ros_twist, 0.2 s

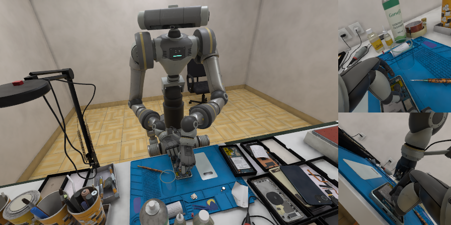R 563 -101 15, 61 17 -78, 75 19 63, 0, tips 17 37 68, 14 40 105, 5 36 63, -8 34 56, -19 33 50. L 634 -122 26, -2 -35 -94, -100 3 1, 13, tips 14 -22 90, 14 -57 91, 5 -37 60, -8 -34 55, -18 -33 47. Camera 1055 -221 555, -86 15 -49, 21 98 -6

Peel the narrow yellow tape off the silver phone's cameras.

right_twist: {linear: {x: 0.000, y: 0.000, z: 0.000}, angular: {x: 0.00, y: 0.00, z: 0.00}}
right_gripper: {position: 0.000}
right_thumb: {thumb_x: 0.000, thumb_y: 0.000, thumb_z: 0.000}
right_index: {index_x: 0.000, index_y: 0.000, index_z: 0.000}
right_middle: {middle_x: 0.000, middle_y: 0.000, middle_z: 0.000}
right_ring: {ring_x: 0.000, ring_y: 0.000, ring_z: 0.000}
right_little: {little_x: 0.000, little_y: 0.000, little_z: 0.000}
left_twist: {linear: {x: -0.002, y: -0.008, z: -0.043}, angular: {x: 0.16, y: 0.00, z: 0.03}}
left_gripper: {position: 0.015}
left_thumb: {thumb_x: 0.000, thumb_y: 0.000, thumb_z: 0.000}
left_index: {index_x: 0.000, index_y: 0.000, index_z: 0.000}
left_middle: {middle_x: 0.000, middle_y: 0.005, middle_z: 0.011}
left_ring: {ring_x: 0.000, ring_y: 0.000, ring_z: 0.000}
left_little: {little_x: -0.001, little_y: 0.000, little_z: 0.005}
